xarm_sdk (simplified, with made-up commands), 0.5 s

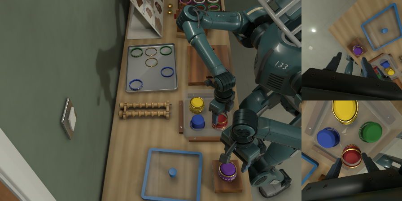R 335 29 71, 0 0 -100, -90 -44 0, 62. L 450 309 247, -1 0 -100, 25 -97 0, 60. Base. Camera 816 716 1209, -17 -60 -78, -92 37 -8
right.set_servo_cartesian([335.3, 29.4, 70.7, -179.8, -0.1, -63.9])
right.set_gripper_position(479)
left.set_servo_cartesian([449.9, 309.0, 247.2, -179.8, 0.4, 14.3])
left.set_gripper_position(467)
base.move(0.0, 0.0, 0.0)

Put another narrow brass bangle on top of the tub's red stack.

right.set_servo_cartesian([335.3, 29.4, 51.5, -179.8, 0.0, -63.9])
right.set_gripper_position(595)
left.set_servo_cartesian([450.2, 308.9, 247.0, -179.8, 0.5, 14.3])
